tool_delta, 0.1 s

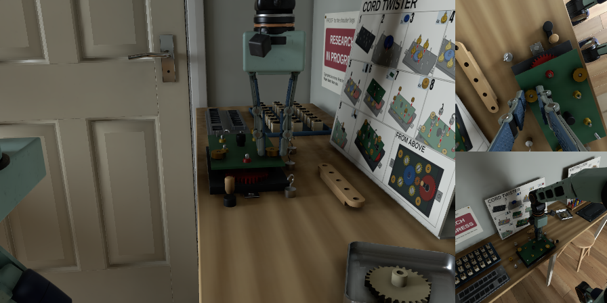R 71 196 664, 0 100 1, -100 -1 9, 22. Base. Camera 261, -1 30 95, 100 2 0

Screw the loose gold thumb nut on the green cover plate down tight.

R500500500500500493491
